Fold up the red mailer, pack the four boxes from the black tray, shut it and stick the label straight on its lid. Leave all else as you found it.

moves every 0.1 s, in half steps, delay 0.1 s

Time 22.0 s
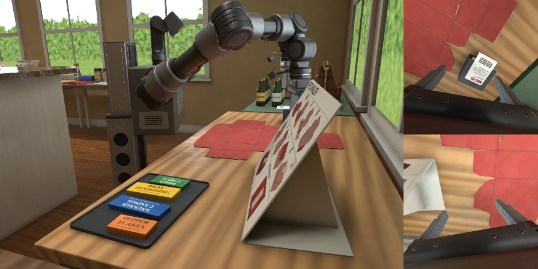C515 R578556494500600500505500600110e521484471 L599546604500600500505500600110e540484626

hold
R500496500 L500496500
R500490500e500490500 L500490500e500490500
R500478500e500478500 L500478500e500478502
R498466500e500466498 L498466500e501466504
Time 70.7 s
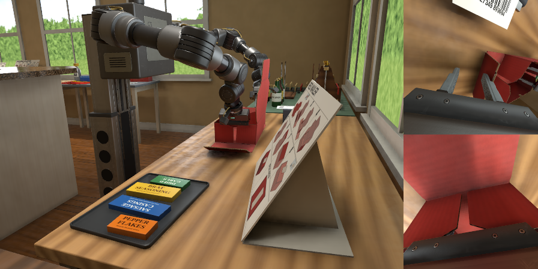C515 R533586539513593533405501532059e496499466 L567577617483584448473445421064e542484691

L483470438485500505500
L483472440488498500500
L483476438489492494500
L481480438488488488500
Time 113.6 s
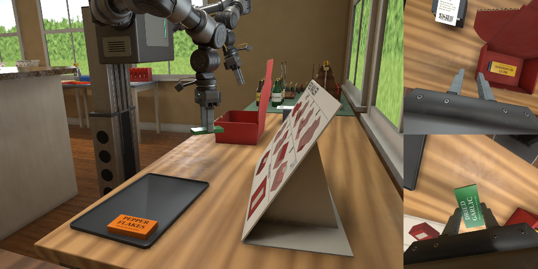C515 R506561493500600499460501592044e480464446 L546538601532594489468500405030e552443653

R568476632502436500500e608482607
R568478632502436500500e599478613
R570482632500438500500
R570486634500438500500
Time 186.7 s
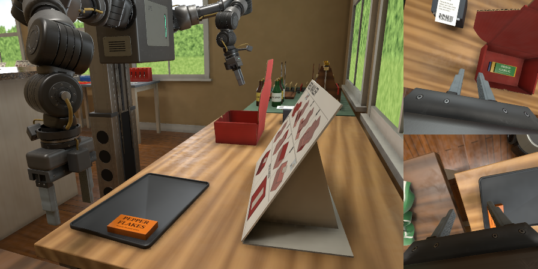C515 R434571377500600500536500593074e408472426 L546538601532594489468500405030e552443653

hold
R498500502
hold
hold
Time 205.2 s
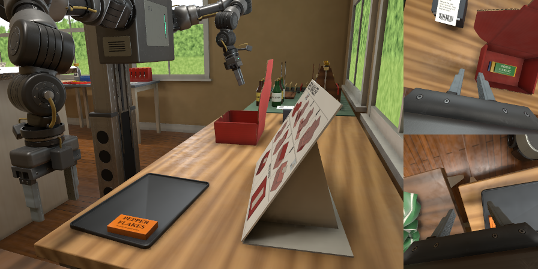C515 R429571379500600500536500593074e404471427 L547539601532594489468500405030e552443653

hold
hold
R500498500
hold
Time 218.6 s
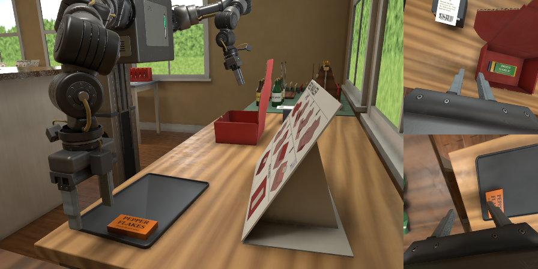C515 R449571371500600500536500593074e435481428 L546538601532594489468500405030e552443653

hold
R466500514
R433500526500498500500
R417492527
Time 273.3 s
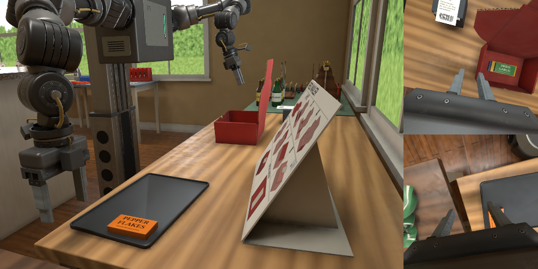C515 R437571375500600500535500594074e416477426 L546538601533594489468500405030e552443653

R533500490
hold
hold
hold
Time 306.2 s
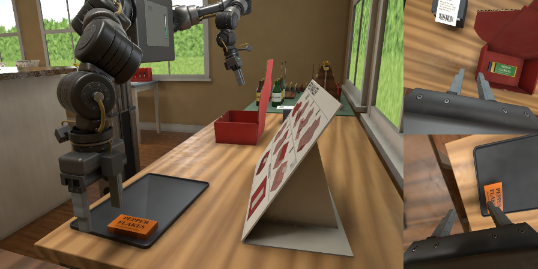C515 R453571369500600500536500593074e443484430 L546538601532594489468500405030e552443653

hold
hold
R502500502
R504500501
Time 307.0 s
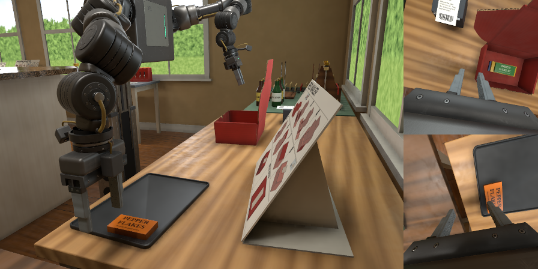C515 R454571369500600500536500593074e444484430 L546538601532594489468500405030e552443653

R451502519500498500500
R435494522
R437492521
R456496518
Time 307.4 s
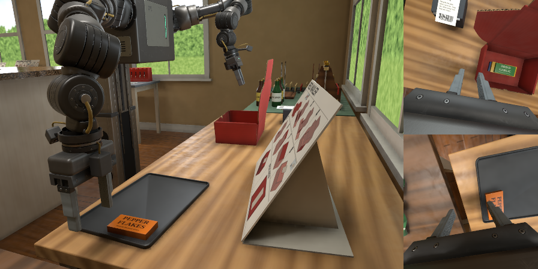C515 R444571372500600500536500593074e423477426 L546538601532594489468500405030e552443653

R481498509
hold
R502500500500500500500
hold
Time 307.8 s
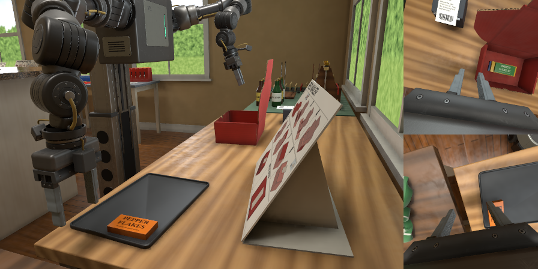C515 R441571374500600500536500593074e419476426 L547539601532594489468500405030e552443653

hold
hold
hold
R500498502
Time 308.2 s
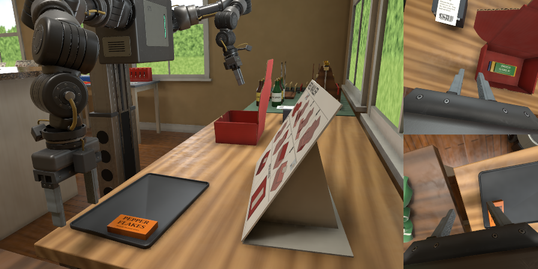C515 R440571374500600500536500593074e418476426 L546538601533594489468500405030e552443653

hold
hold
R498500500
hold
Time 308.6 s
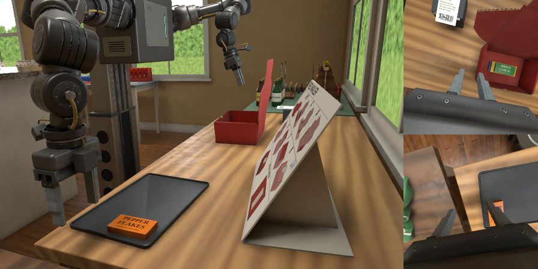C515 R440571374500600500536500593074e418476426 L546538601532594489468500405030e552443653

hold
R529500489
R553502480
R567504478
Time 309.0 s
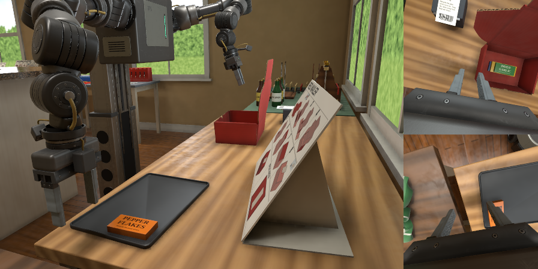C515 R443571373500600500536500593074e426479426 L546538601533594489468500405030e552443653

R557502480500502500500
R538496487
R517494493
hold
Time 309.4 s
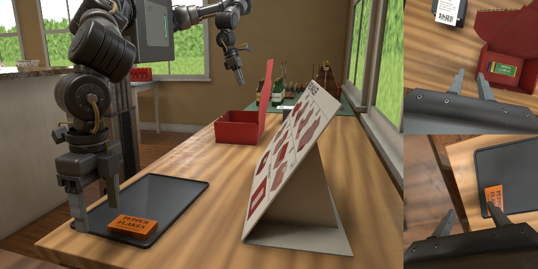C515 R453571370500600500536499593074e444484430 L547539601532594489468500405030e552443653

hold
hold
hold
hold
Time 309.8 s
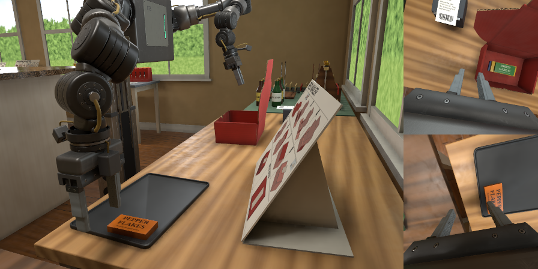C515 R453571369501600500536500593074e444484430 L546538601533594489468500405030e552443653

R502498500
hold
R502500498
hold
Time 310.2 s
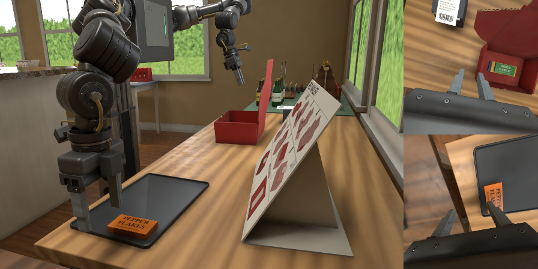C515 R453571369500600500536500593074e444484430 L546538601532594489468500405030e552443653

hold
hold
hold
Re493494497
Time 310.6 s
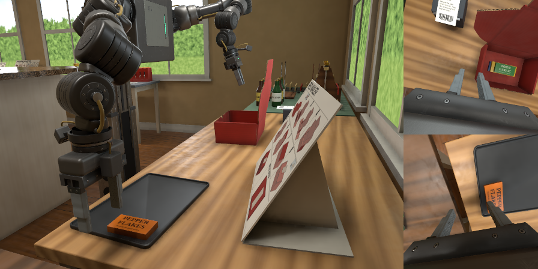C515 R453571369500600500536500593074e444484430 L546538601532594489468500405030e552443653

Re484486493
R492500503e467478487
R468502514e423466479
R441498523500498500500e386462475
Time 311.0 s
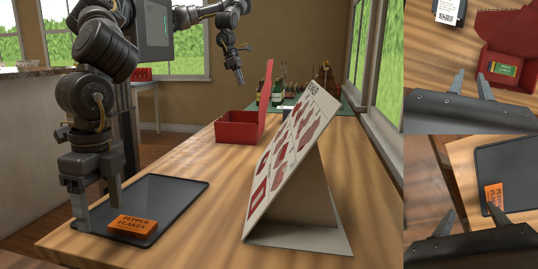C515 R451572370500600500536500593074e437480428 L547539601532594489468500405030e552443653

R433494524
R443494520
R468498514
hold
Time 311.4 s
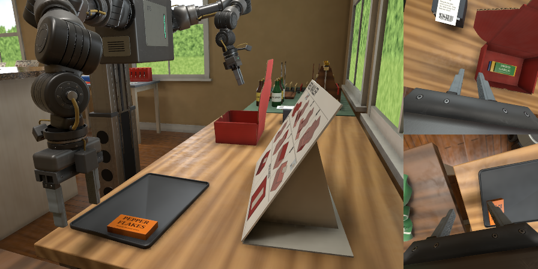C515 R440571374500600500536500593074e418475426 L546538601533594489468500405030e552443653

hold
hold
hold
hold
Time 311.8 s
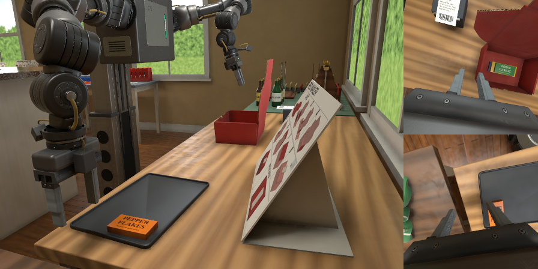C515 R440571374500600500536500593074e418475426 L546538601532594489468500405030e552443653

R498498502
R496498503
hold
hold
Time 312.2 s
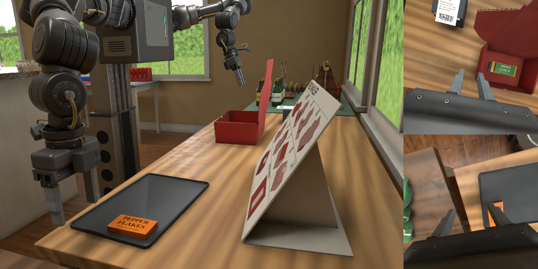C515 R440571374500600500536500593074e417475426 L546538601532594489468500405030e552443653

hold
R475500508
R454500518
R443498522
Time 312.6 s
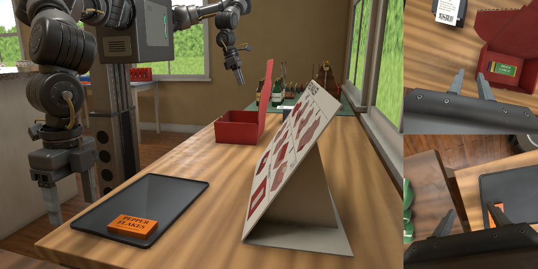C515 R436571376500600500536500593074e412473426 L547539601532594489468500405030e552443653

R451498519
R470500511
hold
hold
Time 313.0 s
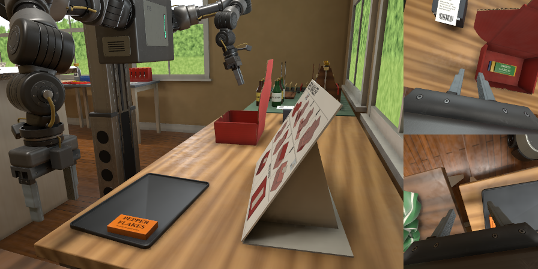C515 R429571378500600500536500593074e405470427 L546538601533594489468500405030e552443653

hold
hold
R525498492
R552498483
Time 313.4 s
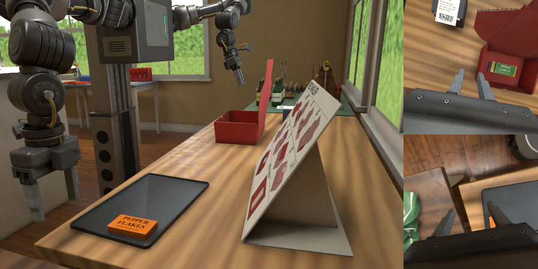C515 R430571378500600500536500593074e406471426 L546538601533594489468500405030e552443653

R565500478
R556500482
R533500490
R511498496
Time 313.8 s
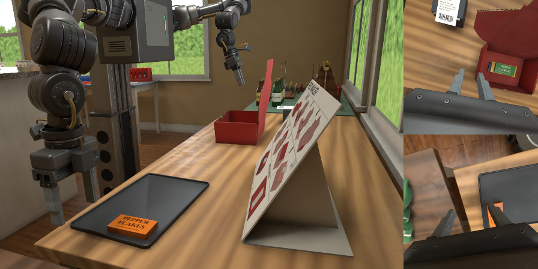C515 R441571374500600501535499593074e418475426 L547539601532594489468500405030e552443653

hold
hold
hold
hold
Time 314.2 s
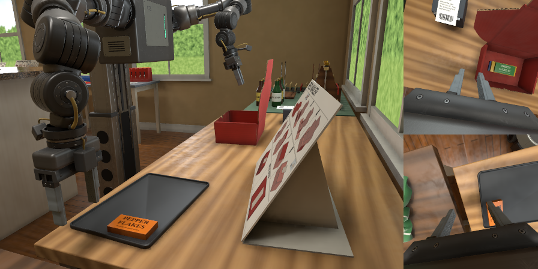C515 R441571374500600500536500593074e419475426 L546538601533594489468500405030e552443653

R502500500
R502500500
hold
hold
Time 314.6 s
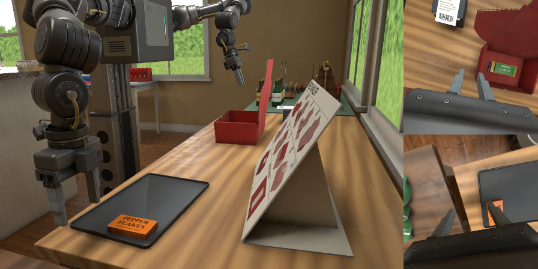C515 R441571374500600500536500593074e419476426 L546538601532594489468500405030e552443653

hold
R475500508
R451500519
R437500523
R447498520
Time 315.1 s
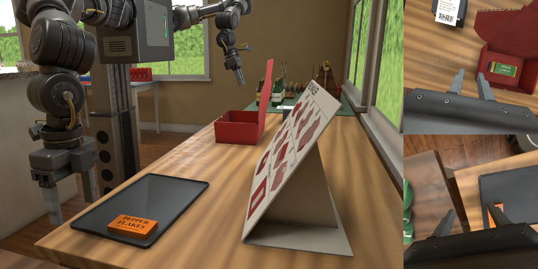C515 R435571376500600500536500593074e410473426 L547539601532594489468500405030e552443653

R470498511
R489500506
hold
hold
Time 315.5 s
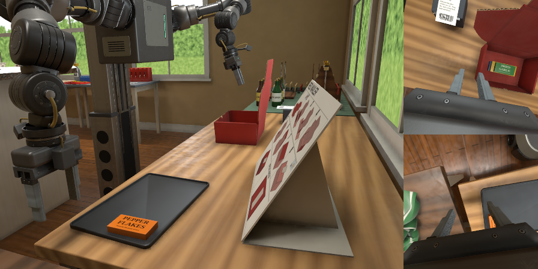C515 R430571378500600500536500593074e405471427 L546538601532594489468500405030e552443653

hold
hold
hold
R500498500
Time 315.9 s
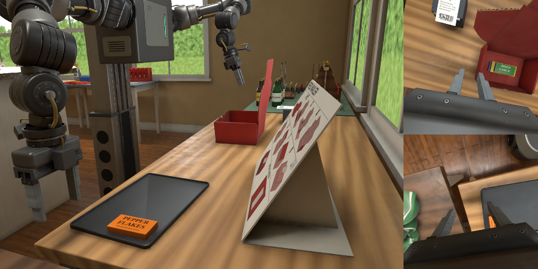C515 R430571378500600500536500593074e405471427 L546538601532594489468500405030e552443653

hold
hold
hold
R525500490
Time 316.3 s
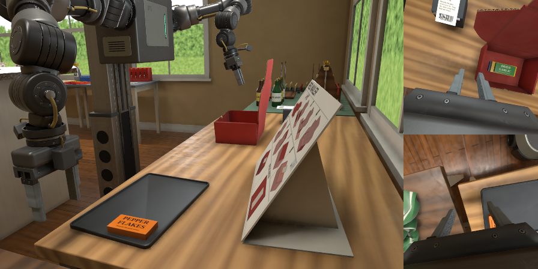C515 R430571378500600500536500593074e405471427 L546538601532594489468500405030e552443653

R551500479
R565500476
R557500478
R534500486
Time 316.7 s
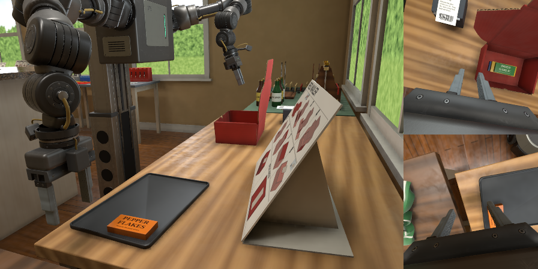C515 R440571374500600501536499593074e418476426 L547539601532594489468500405030e552443653

hold
hold
hold
hold
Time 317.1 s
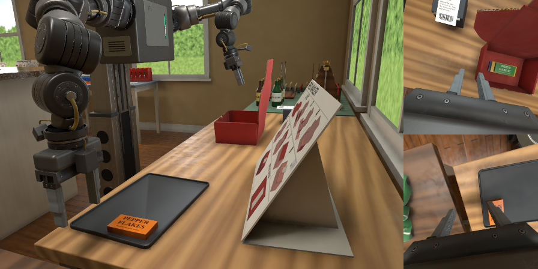C515 R441571374500600500536500593074e420476426 L546538601533594489468500405030e552443653

R471500511
R443500524
R426498527
R437498525
